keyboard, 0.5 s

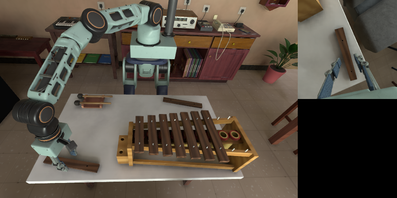R -289 587 229, -1 100 -4, -15 -4 -99, 52. Base. Camera 1376, 4 71 71, 100 -5 0

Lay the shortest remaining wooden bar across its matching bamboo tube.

> f18 x29
